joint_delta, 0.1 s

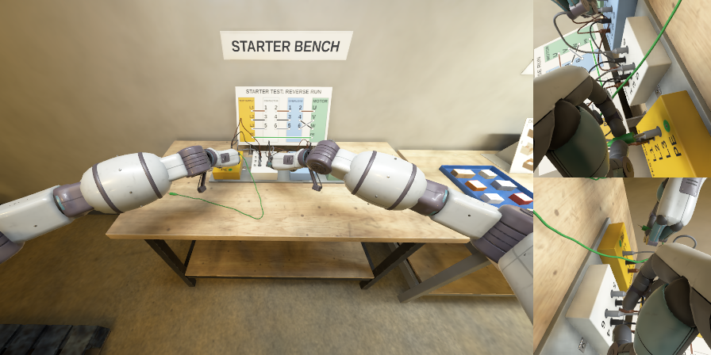R joints 77 46 -69 107 47 -37 -32, 787 -70 128, 72 -3 -69, 10 99 6, 11, tips 25 36 133, 26 80 135, 8 54 93. L joints 81 52 -75 109 21 -42 -12, 820 185 142, 78 33 -53, -36 93 5, 0, tips 24 -45 133, 29 -70 135, 9 -56 78. Torso joints 507. Base. Head 0 43. Camera 180 0 623, 73 0 -68, 0 -100 0

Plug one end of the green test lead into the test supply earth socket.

R500500500500500500500499t500500500i500500500m500500501 L426460550483322458599500t501489495i501512492m500500500 B500500500 E501500
